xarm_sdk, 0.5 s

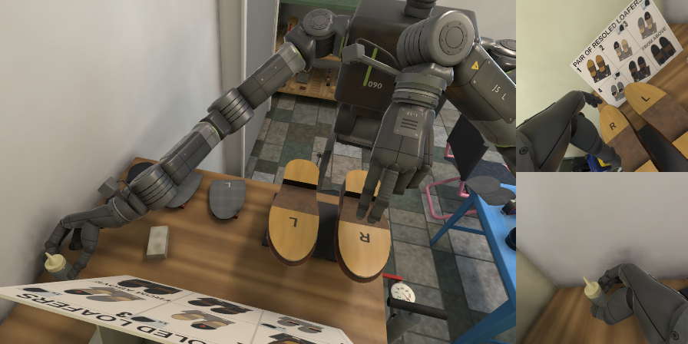R 771 -507 42, 84 0 -54, 0 -100 1, 29, tips 16 22 125, 24 66 126, 6 67 126, -10 43 56, -22 42 51. L 530 -20 231, 0 0 -100, -100 0 0, 96, tips 15 12 123, 23 -106 124, 6 -106 125, -10 -40 66, -21 -39 60. Base. Camera 907 -87 578, -68 -23 -70, -36 93 4
right.set_servo_cartesian([770.9, -507.3, 42.0, 179.3, -57.0, 0.8])
right.set_gripper_position(260)
right.move_thumb(15.9, 22.4, 124.9)
right.move_index(24.4, 66.5, 126.2)
right.move_middle(6.0, 67.1, 125.5)
right.move_ring(-10.3, 42.9, 56.1)
right.move_little(-22.1, 42.1, 51.2)
left.set_servo_cartesian([530.1, -20.1, 230.6, 179.9, 0.1, -90.0])
left.set_gripper_position(850)
left.move_thumb(15.1, 12.3, 123.0)
left.move_index(23.2, -105.5, 124.3)
left.move_middle(5.9, -106.2, 125.3)
left.move_ring(-9.7, -39.6, 66.4)
left.move_little(-21.4, -38.7, 60.2)
base.move(0.0, 0.0, 0.0)

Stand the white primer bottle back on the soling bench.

right.set_servo_cartesian([771.6, -507.0, 42.0, 179.3, -57.0, 0.8])
right.set_gripper_position(436)
right.move_thumb(15.1, 11.8, 124.9)
right.move_index(24.4, 80.3, 126.2)
right.move_middle(6.1, 80.0, 125.5)
right.move_ring(-10.3, 42.9, 59.1)
right.move_little(-22.1, 42.1, 54.2)
left.move_thumb(15.0, 11.9, 123.1)
left.move_index(23.1, -105.7, 124.2)
left.move_middle(6.0, -106.2, 125.3)
left.move_ring(-9.7, -39.7, 66.4)
left.move_little(-21.2, -38.6, 60.8)
base.move(-0.1, -0.3, 0.0)
